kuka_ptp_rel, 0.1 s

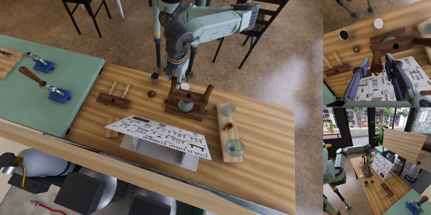R joints -81 107 66 114 64 103 155, 598 127 253, 0 -1 -100, 27 96 0, 42. Torso joints 582. Base. Camera 968 213 843, -36 -15 -92, -32 95 -3

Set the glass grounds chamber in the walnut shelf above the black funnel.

PTP_REL {A1 0.14, A2 0.36, A3 -0.45, A4 -0.47, A5 -0.44, A6 0.39, A7 0.03}
